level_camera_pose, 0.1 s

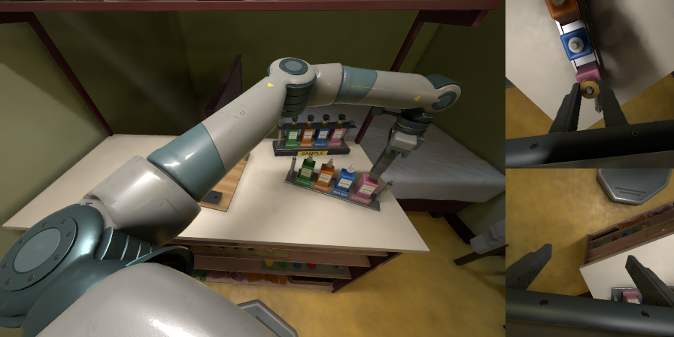R 448 296 77, 0 100 0, -83 0 56, 128. L 416 409 401, 0 100 0, 56 0 83, 30. Base. Head 34 44. Camera 553, 0 70 72, 100 0 0
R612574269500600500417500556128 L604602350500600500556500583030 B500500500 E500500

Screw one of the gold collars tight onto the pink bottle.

L604603350500600500556500583020
